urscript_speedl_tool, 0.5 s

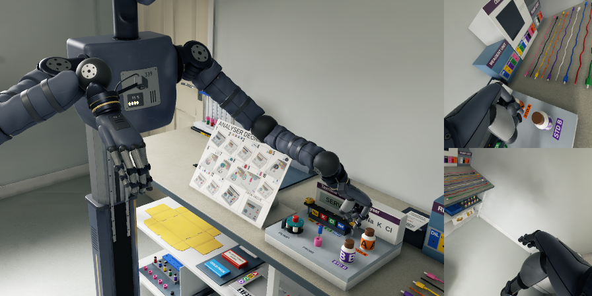R -177 435 873, 0 100 0, 66 0 -75, 96, tips 15 -12 123, 21 106 124, 4 106 125, -13 107 122, -28 104 102. L 418 733 1183, 0 100 0, -100 0 -6, 0, tips 21 -44 80, 17 -49 125, 6 -43 75, -10 -40 66, -22 -39 60. Base. Camera 894, 1 39 92, 100 -3 0

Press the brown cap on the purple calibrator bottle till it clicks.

speedl(in_tool([0.000, 0.000, 0.000, 0.00, 0.00, 0.00]), a=5) # right
rq_move(0) # right
set_thumb([0.000, 0.000, 0.000]) # right
set_index([0.000, 0.000, 0.000]) # right
set_middle([0.000, 0.000, 0.000]) # right
set_ring([0.000, 0.000, 0.000]) # right
set_little([0.000, 0.000, 0.000]) # right
speedl(in_tool([0.024, 0.031, 0.034, 0.01, 0.00, 0.06]), a=5) # left
rq_move(255) # left
set_thumb([0.000, 0.000, 0.000]) # left
set_index([0.001, 0.002, 0.000]) # left
set_middle([0.000, 0.000, 0.000]) # left
set_ring([0.000, 0.000, 0.000]) # left
set_little([0.000, 0.000, 0.000]) # left
set_base([0.000, 0.000, 0.002])
